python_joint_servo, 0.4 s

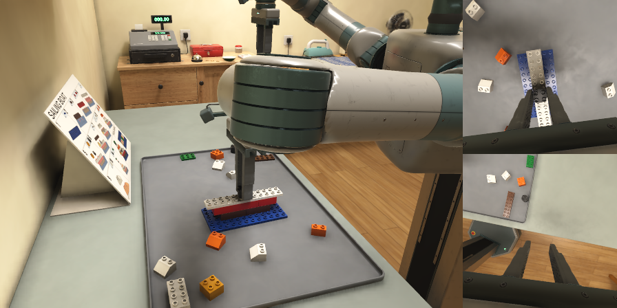R joints 135 70 -104 120 -63 107 32, 421 -398 1092, 0 0 -100, 35 -94 0, 43. L joints 101 32 -102 123 94 -80 111, 482 106 873, 0 0 -100, 35 -93 0, 30. Torso joints 608. Camera 488 804 1295, 3 -91 -42, -100 -4 0
right.servo_j([2.353, 1.227, -1.813, 2.102, -1.091, 1.859, 0.555])
right.gripper.move(0.043)
left.servo_j([1.760, 0.557, -1.774, 2.147, 1.648, -1.399, 1.930])
left.gripper.move(0.030)
torso.move(0.608)

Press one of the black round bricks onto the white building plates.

right.servo_j([2.353, 1.226, -1.813, 2.100, -1.092, 1.859, 0.554])
left.servo_j([1.743, 0.561, -1.783, 2.151, 1.624, -1.390, 1.933])
left.gripper.move(0.000)
